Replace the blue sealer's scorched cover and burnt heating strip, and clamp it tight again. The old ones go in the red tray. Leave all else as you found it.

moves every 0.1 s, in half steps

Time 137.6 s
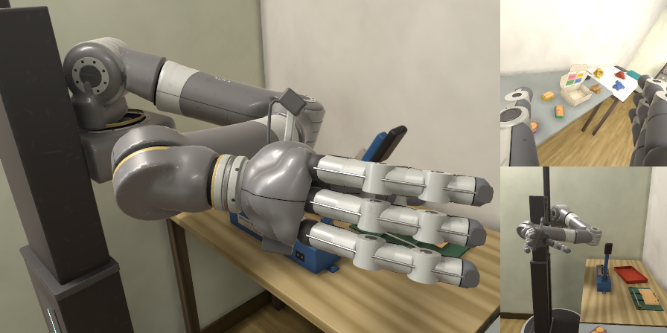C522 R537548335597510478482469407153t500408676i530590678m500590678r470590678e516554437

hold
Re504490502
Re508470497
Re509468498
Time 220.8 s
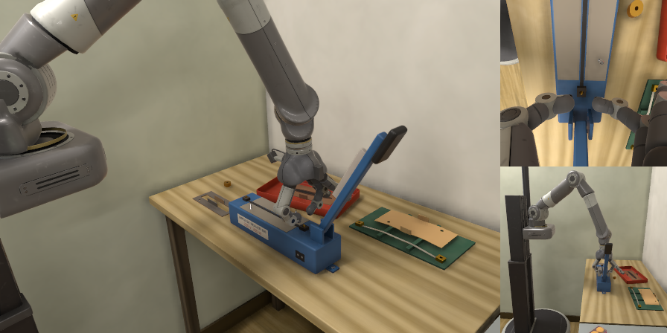C522 R522622463504600504578494563024t500475658i530616665m500522660r470624657e470468445

hold
R500500500i500505496
Ri500505496
Ri500505496
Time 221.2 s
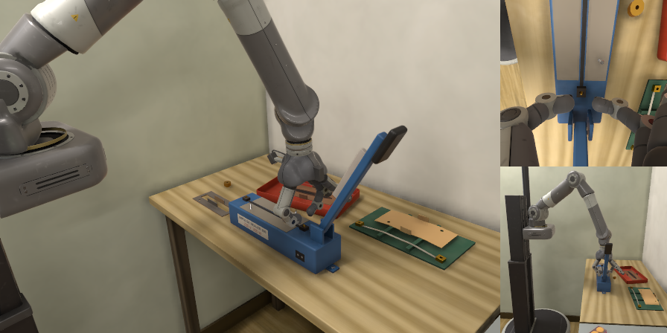C522 R522622463504600504578494563024t500475658i530621660m500522660r470624657e471468445

R500502500i500504497
R500508500
R500516500
R500524500
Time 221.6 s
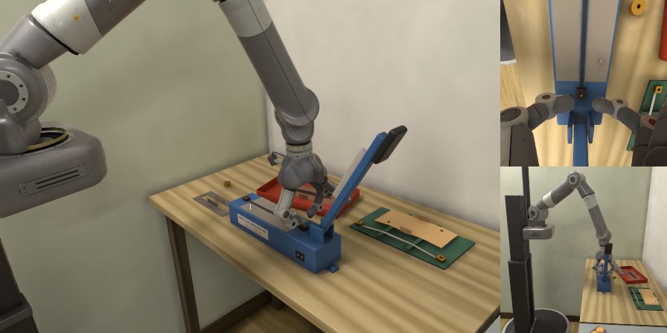C522 R523623463505600504578494563024t500475658i530624658m500522660r470624657e471470445

R500528500
R500524500
R500516500
R497510500
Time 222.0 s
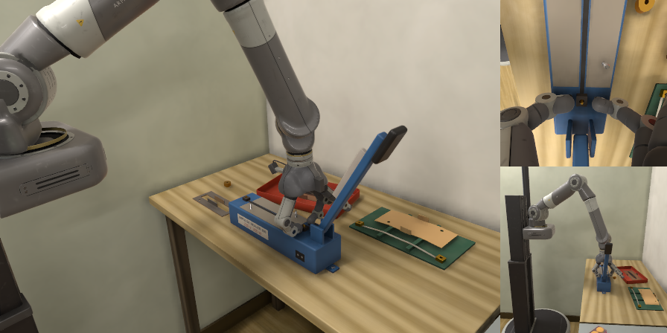C522 R523629463504600503578494563024t500475658i530624658m500522660r470624657e474474446

hold
hold
R500502500t500504501m500496501
hold
Rm500495500
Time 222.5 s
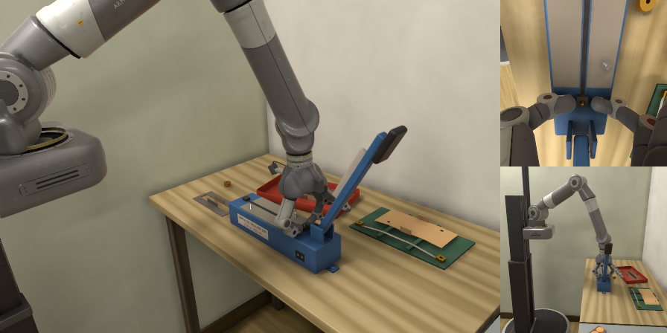C522 R522629463504600503578494563021t500477657i530624658m500521660r470624657e474474446

Rt500504501m500495500
Rm500495500
Rt500503500m500495500
Rt500499499m500497498
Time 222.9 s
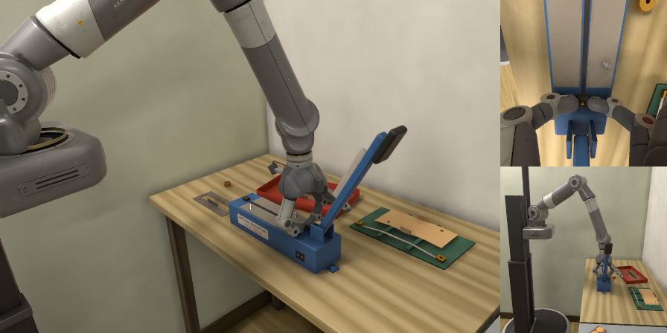C522 R522629463504600503578494563012t500481658i530624658m500516661r470624657e474474446

Rt500502497i500498502m500493495r500497502
Rt500505497i500494505m500488493r500493506
Rt500507497i500490508r500490508
Rt500508497i500491507m500488494r500492506
